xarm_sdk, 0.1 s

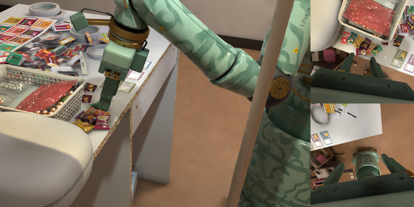R 405 -21 201, 0 0 -100, 0 -100 0, 110. L 460 456 66, 27 5 -96, 14 -99 -1, 48. Camera 213 1022 429, 22 -82 -52, -96 -28 4
right.set_servo_cartesian([404.9, -21.4, 201.2, 180.0, 0.1, 0.0])
right.set_gripper_position(850)
left.set_servo_cartesian([459.7, 456.4, 66.0, -179.6, -16.2, 8.2])
left.set_gripper_position(371)

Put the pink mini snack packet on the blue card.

right.set_servo_cartesian([405.1, -21.4, 201.2, 180.0, 0.0, 0.0])
left.set_servo_cartesian([458.8, 453.5, 64.7, -180.3, -15.8, 8.3])
